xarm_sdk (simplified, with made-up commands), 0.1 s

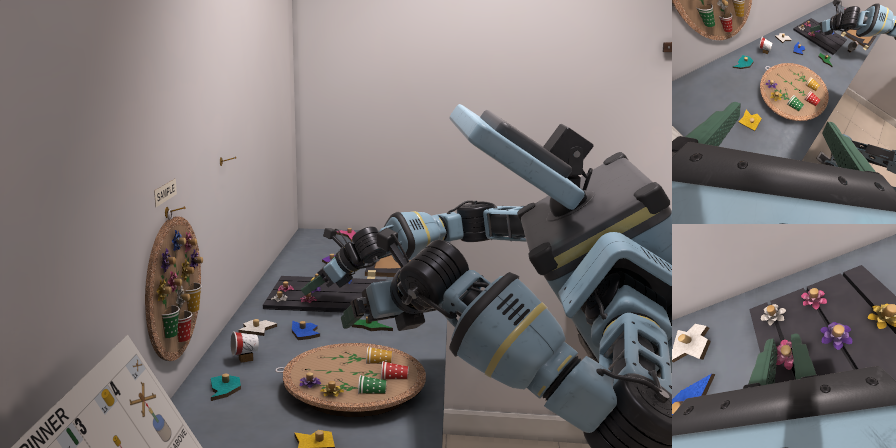R 725 -362 829, 77 -13 -62, -17 -99 0, 21. L 465 341 1049, 40 -71 -58, -86 -50 1, 110. Base. Camera 352 1472 1506, 16 -95 -26, -99 -16 -1
right.set_servo_cartesian([725.3, -361.8, 828.8, 179.6, -51.6, -9.3])
right.set_gripper_position(159)
left.set_servo_cartesian([464.9, 341.1, 1049.0, 179.2, -54.4, -59.2])
left.set_gripper_position(850)
base.move(0.0, 0.0, 0.0)

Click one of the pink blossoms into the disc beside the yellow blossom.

right.set_servo_cartesian([725.3, -361.8, 822.8, 179.5, -51.7, -9.2])
left.set_servo_cartesian([465.1, 341.2, 1048.8, 179.2, -54.4, -59.2])
base.move(0.0, 0.2, 0.0)
